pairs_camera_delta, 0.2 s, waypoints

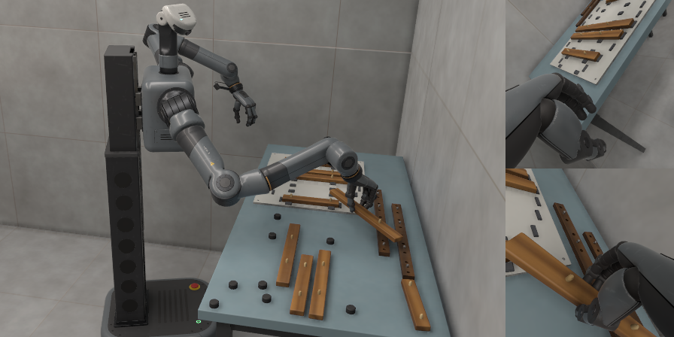R 337 119 1704, -3 91 41, 86 -18 47, 30, tips 16 23 123, 26 69 124, 6 70 125, -14 43 57. L -40 -208 2369, -5 93 38, -81 -25 52, 40, tips 17 -18 124, 26 -75 124, 6 -75 125, -13 -40 66. Base. Camera 814, 4 -92 -38

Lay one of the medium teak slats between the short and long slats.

R: position x=-13 y=-43 z=+94 rotation rx=+0.5 ry=-10.2 rz=-4.2 grip=-15 thumb thumb_x=+2 thumb_y=+13 thumb_z=-3 index index_x=+0 index_y=-7 index_z=-1 middle middle_x=+0 middle_y=-8 middle_z=-3 ring ring_x=+0 ring_y=-1 ring_z=+1 | L: position x=+0 y=+0 z=+0 rotation rx=+0.2 ry=-0.2 rz=-0.1 grip=-1 thumb thumb_x=+0 thumb_y=+0 thumb_z=+0 index index_x=+0 index_y=+0 index_z=+0 middle middle_x=+0 middle_y=-1 middle_z=+0 ring ring_x=+0 ring_y=+0 ring_z=+0 | base forward=+0 left=+0 turn_left=+0.0
